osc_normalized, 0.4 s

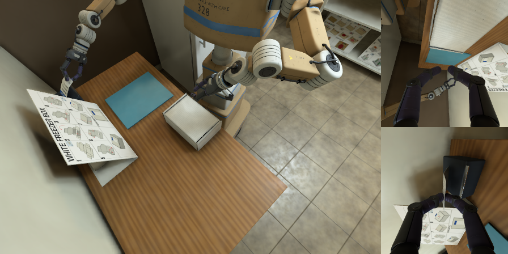R 659 -510 963, 87 1 -50, -49 9 -86, 0, tips 0 -8 145, 0 4 146. L 433 105 1019, 13 -69 -71, 98 18 0, 12, tips 0 15 146, 0 -14 147. Base. Camera 780 378 1574, -33 -32 -89, -57 82 -8

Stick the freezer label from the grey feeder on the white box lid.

[0.003, 0.001, 0.018, 0.000, 0.000, 0.000, 1.00, 0.000, 0.000, 0.000, 0.000, 0.000, 0.000, 0.005, 0.003, 0.023, 0.000, 0.000, 0.000, 0.80, 0.000, 0.000, 0.000, 0.000, 0.000, 0.000, 0.000, 0.000, 0.000]
